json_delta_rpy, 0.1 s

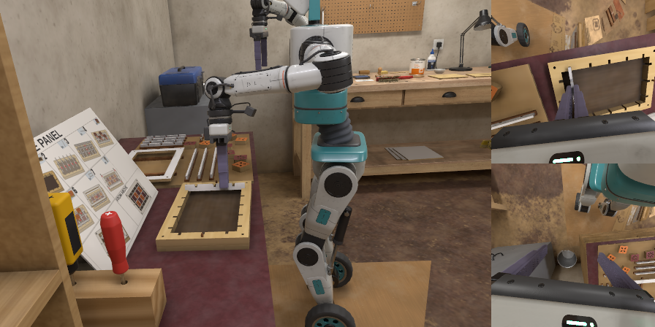R 310 -208 281, 0 0 -100, 0 100 0, 128. L 276 552 44, -4 19 -98, -19 96 20, 5. Base. Camera -19 1447 450, 23 -91 -35, -97 -23 -5

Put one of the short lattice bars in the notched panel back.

{"left": {"position": {"x": 0.0, "y": 1.1, "z": -1.3}, "rotation": {"roll": -2.7, "pitch": -0.3, "yaw": 0.1}, "grip": 0.00}}
